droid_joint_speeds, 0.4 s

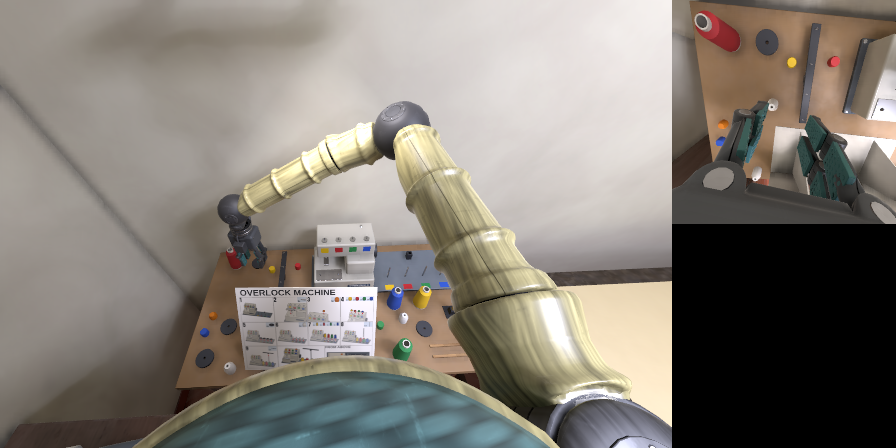R joints 99 8 59 93 99 60 -78, 695 143 219, 0 0 -100, -38 -93 0, 51. Torso joints 834. Base. Head -13 46. Camera 129 -18 924, 68 -16 -72, -22 -97 0

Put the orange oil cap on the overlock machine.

[-0.20, -0.39, 0.00, -0.33, -0.03, -0.03, 0.23, 0.55, 0.000, 0.000, 0.000, 0.000, 0.00, 0.00]
